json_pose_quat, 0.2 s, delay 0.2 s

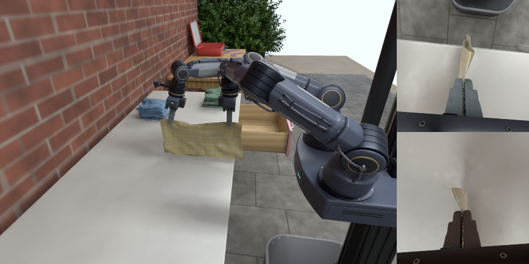R 703 -93 996, 25 1 -97, 3 -100 0, 2. L 451 -99 997, -1 0 -100, -3 100 0, 2. Base. Camera 379 878 1457, 18 -87 -46, -98 -19 -3
{"right": {"position": [0.703, -0.093, 0.996], "rotation": [0.001, -0.992, -0.013, -0.126], "gripper": 0.002}, "left": {"position": [0.451, -0.099, 0.997], "rotation": [0.005, 0.016, -1.000, 0.000], "gripper": 0.002}, "base": [0.000, 0.000, 0.000]}

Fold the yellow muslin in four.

{"right": {"position": [0.702, -0.081, 0.969], "rotation": [-0.019, -0.989, -0.016, -0.145], "gripper": 0.003}, "left": {"position": [0.450, -0.087, 0.970], "rotation": [0.001, 0.012, -1.000, 0.021], "gripper": 0.003}}
